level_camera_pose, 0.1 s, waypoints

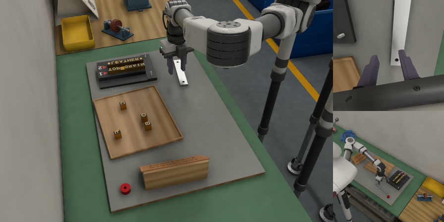R 17 708 973, -1 100 0, 91 1 41, 38. Base. Camera 772, -2 68 73, 100 3 0
R504677493499600500591501541038 B500500500

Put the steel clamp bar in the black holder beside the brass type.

R509680490500600501599500517038 B499500500
